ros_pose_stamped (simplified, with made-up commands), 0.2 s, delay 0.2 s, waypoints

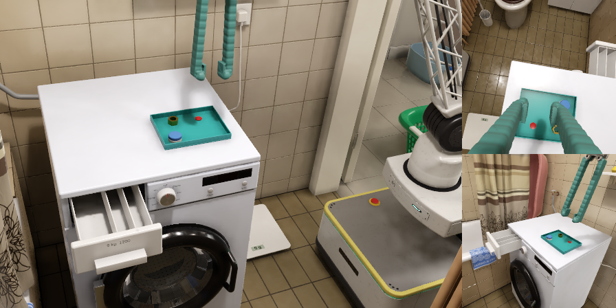R 901 -123 1048, 10 18 -98, 99 3 10, 48. Camera 1367 1050 1719, -34 -72 -60, -93 37 7
pose: {position: {x: 0.9011, y: -0.1233, z: 1.0485}, orientation: {x: -0.690, y: -0.716, z: -0.099, w: 0.029}}
gripper: {position: 0.0480}

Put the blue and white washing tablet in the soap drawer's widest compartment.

pose: {position: {x: 0.9299, y: -0.1122, z: 1.0283}, orientation: {x: -0.608, y: -0.792, z: -0.029, w: -0.052}}
